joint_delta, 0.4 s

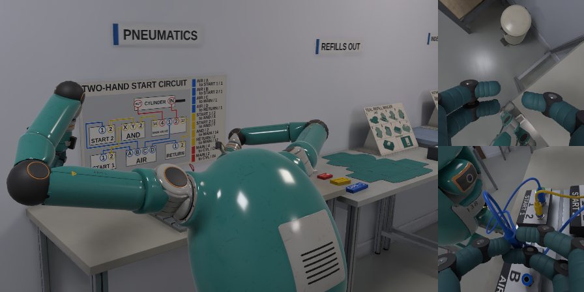R joints 93 92 -70 109 157 -78 18, 373 -186 973, -43 75 -51, 90 31 -32, 0, tips 0 -9 130, 12 13 132, -12 -2 128. L joints 152 117 -86 125 -73 116 -5, 343 422 1101, 19 20 -96, 73 -69 0, 22, tips 0 20 129, 12 -19 131, -12 -19 131. Torso joints 392. Base. Camera -844 848 1489, 74 -63 -24, -64 -77 2

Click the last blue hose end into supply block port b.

R492499498485505486490500t500508495i500485491m500500499 L500499500500500500501499t500500501i500500500m500500500 B500500500
